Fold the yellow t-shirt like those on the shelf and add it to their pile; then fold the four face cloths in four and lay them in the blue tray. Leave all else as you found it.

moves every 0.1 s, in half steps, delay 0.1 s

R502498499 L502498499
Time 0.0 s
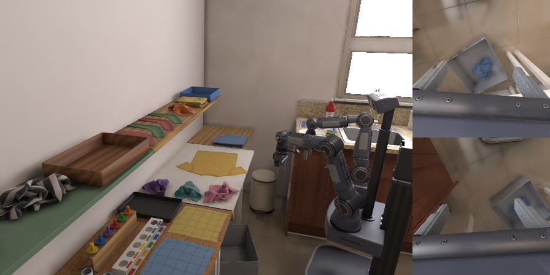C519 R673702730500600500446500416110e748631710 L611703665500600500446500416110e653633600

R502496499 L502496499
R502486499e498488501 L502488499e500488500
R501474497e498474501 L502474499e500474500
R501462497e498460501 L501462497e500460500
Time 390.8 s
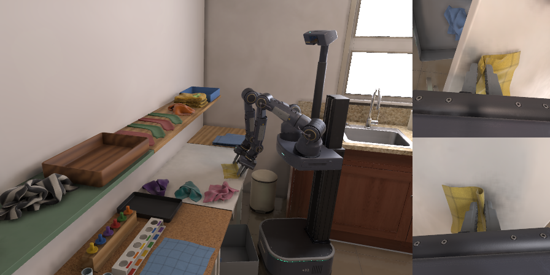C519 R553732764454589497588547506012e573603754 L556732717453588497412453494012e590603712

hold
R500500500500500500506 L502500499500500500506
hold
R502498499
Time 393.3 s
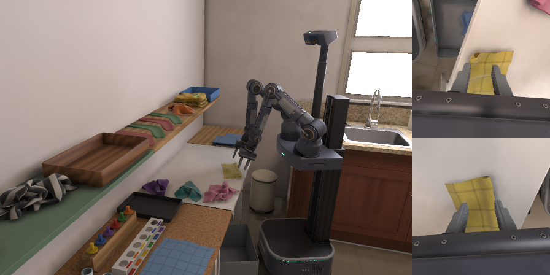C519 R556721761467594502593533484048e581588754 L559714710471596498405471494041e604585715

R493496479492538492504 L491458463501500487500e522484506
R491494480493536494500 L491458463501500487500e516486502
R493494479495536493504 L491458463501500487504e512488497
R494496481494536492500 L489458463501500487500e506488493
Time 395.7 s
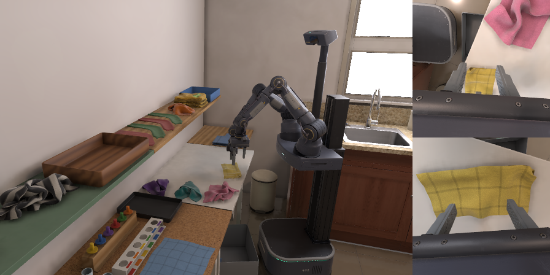C519 R547718739500600500507500400085e587592732 L551688687500600500400500494049e607577707

hold
R501498502 L501500502
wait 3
R505520502
R509542505
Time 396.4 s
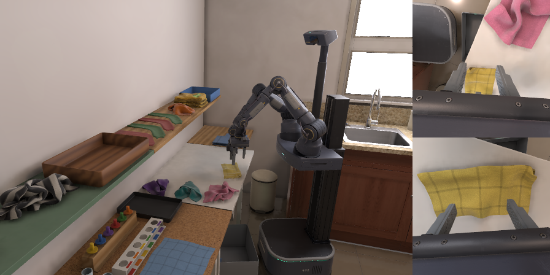C519 R547718740500600500507500400085e587593732 L551688688500600500400500494049e607577707

R509556507
R509550505
R507540501 L503498501
R503528501
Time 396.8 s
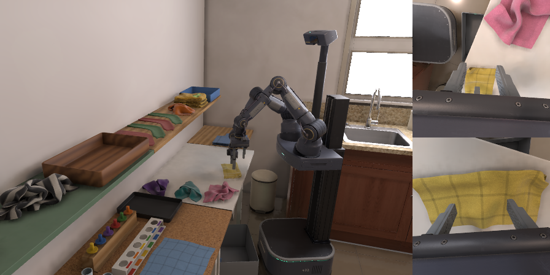C519 R549730741500600500507500400085e582600733 L551688688500600500400500494049e607577707

R500520500
R503518501
R502516499
R502510499
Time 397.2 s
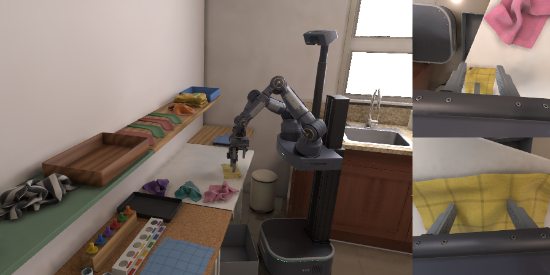C519 R549734741500600500507500400085e580604733 L551688688500600500400500494049e607577707

R500506500
R503506501
hold
hold
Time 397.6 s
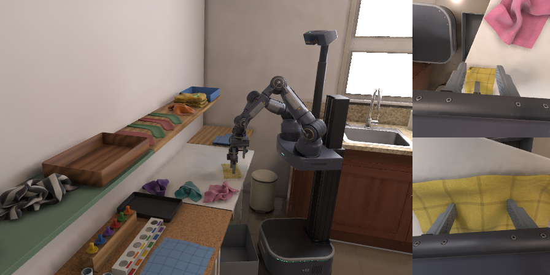C519 R548735741500600500507500400085e580605734 L551688688500600500400500494049e607577707

R502502499500500500495
hold
hold
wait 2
R503500501
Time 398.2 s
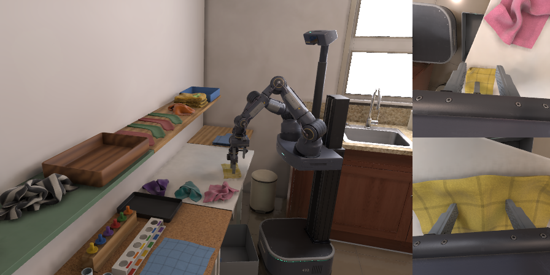C519 R548735740500600500507500400080e580605733 L551688688500600500400500494049e607577707

R503500501500500500496
hold
R503500501500500500496
hold
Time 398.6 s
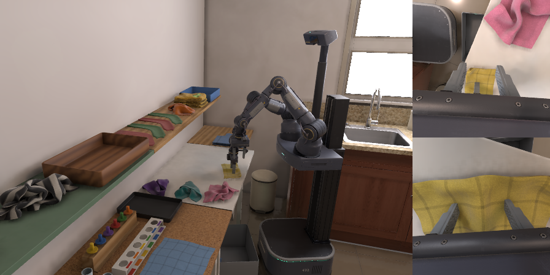C519 R548735741500600500507500400072e580605734 L551688688500600500400500494049e607577707

R502500499500500500496
hold
R502502499500500500495
hold
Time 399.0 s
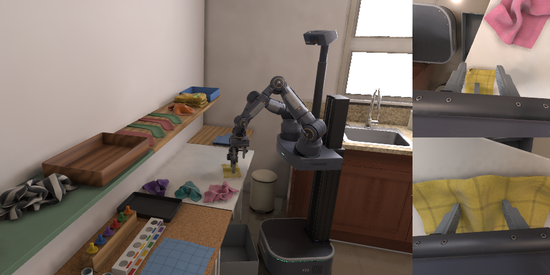C519 R548735740500600500507500400063e580605733 L551688688500600500400500494049e607577707

R501500502
hold
R503500501500500500497
hold
R502502499500500500495
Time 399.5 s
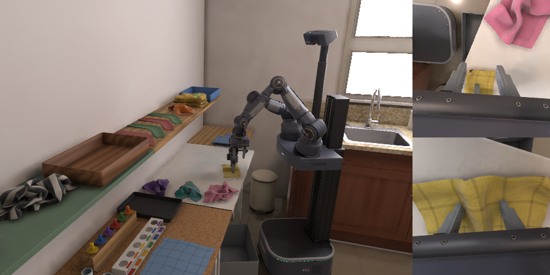C519 R548735741500600500507500400061e580605734 L551688688500600500400500494049e607577707

hold
hold
R503500501500500500496
hold
